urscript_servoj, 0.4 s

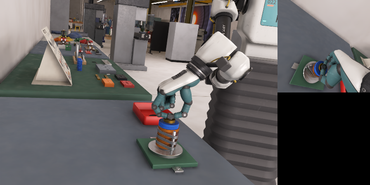R joints 25 -2 84 -36 -96 67, 506 -316 100, 0 2 -100, 27 -96 -2, 6, tips 18 32 106, 18 61 108, 6 44 63, -10 41 57, -21 41 52. Torso joints 414. Base. Camera 1173 -292 333, -95 -17 -25, -20 97 11
servoj([0.4347, -0.0277, 1.4632, -0.6306, -1.6717, 1.1690])
rq_move(240)
set_thumb([0.018, 0.032, 0.106])
set_index([0.018, 0.061, 0.108])
set_middle([0.006, 0.044, 0.063])
set_ring([-0.010, 0.041, 0.057])
set_little([-0.021, 0.041, 0.052])
set_torso([0.414])
set_base([0.000, 0.000, 0.0000])

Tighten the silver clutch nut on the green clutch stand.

servoj([0.5905, -0.0466, 1.2030, -0.6912, -1.8943, 1.6409])
set_thumb([0.018, 0.031, 0.106])
set_index([0.017, 0.062, 0.108])
set_middle([0.006, 0.045, 0.063])
set_ring([-0.010, 0.040, 0.057])
set_little([-0.021, 0.040, 0.052])
set_base([0.000, 0.000, 0.0003])
